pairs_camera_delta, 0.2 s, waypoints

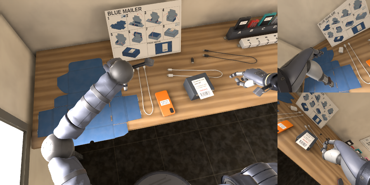R 465 -27 870, 1 45 89, -37 -83 42, 0, tips 33 79 94, 29 110 121, 5 40 64, -10 37 60, -22 36 58. L -75 -66 807, 1 45 89, 37 83 -42, 96, tips 15 12 123, 21 -106 124, 4 -106 125, -13 -107 122, -28 -104 102. Base. Camera 1777, -1 -45 -89

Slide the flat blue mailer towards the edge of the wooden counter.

R: position x=-33 y=-5 z=+9 rotation rx=+4.5 ry=-3.8 rz=-1.8 thumb thumb_x=+0 thumb_y=-1 thumb_z=+0 index index_x=+0 index_y=-1 index_z=+0 middle middle_x=+0 middle_y=+0 middle_z=-1 ring ring_x=+0 ring_y=+1 ring_z=-1 little little_x=+1 little_y=+1 little_z=-3 | L: position x=-28 y=+11 z=+10 rotation rx=-0.4 ry=-0.1 rz=+0.6 | base forward=+0 left=+0 turn_left=+0.0
